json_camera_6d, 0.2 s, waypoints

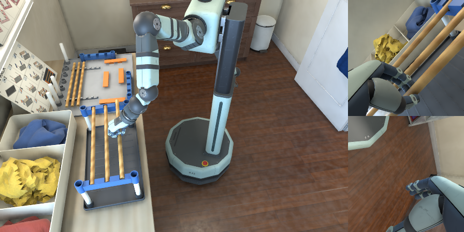R 381 -244 1976, 29 22 93, -96 7 28, 81, tips 13 -10 103, 18 89 104, 3 90 105, -11 90 102. L -229 75 1081, 0 64 77, 98 -15 13, 11, tips 12 -28 104, 19 -51 106, 6 -52 105, -8 -35 47. Base. Camera 1854, 0 -67 -74
{"right": {"position": [0.381, -0.244, 1.976], "rotation": [0.006, 0.972, -0.234, -0.958, 0.073, 0.277], "gripper": 0.081, "thumb": [0.013, -0.010, 0.103], "index": [0.018, 0.089, 0.104], "middle": [0.003, 0.090, 0.105], "ring": [-0.011, 0.090, 0.102]}, "left": {"position": [-0.229, 0.075, 1.081], "rotation": [-0.196, -0.756, 0.625, 0.981, -0.149, 0.127], "gripper": 0.011, "thumb": [0.012, -0.028, 0.104], "index": [0.019, -0.051, 0.106], "middle": [0.006, -0.052, 0.105], "ring": [-0.008, -0.035, 0.047]}, "base": [0.000, 0.000, 0.000]}

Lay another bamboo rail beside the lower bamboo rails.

{"right": {"position": [0.381, -0.244, 1.976], "rotation": [0.007, 0.970, -0.241, -0.958, 0.076, 0.277], "gripper": 0.081, "thumb": [0.013, -0.010, 0.103], "index": [0.018, 0.089, 0.104], "middle": [0.003, 0.090, 0.105], "ring": [-0.011, 0.090, 0.102]}, "left": {"position": [-0.227, 0.084, 1.086], "rotation": [-0.195, -0.755, 0.626, 0.981, -0.148, 0.128], "gripper": 0.000, "thumb": [0.013, -0.040, 0.100], "index": [0.019, -0.045, 0.104], "middle": [0.005, -0.047, 0.103], "ring": [-0.008, -0.035, 0.048]}, "base": [0.000, 0.000, 0.000]}
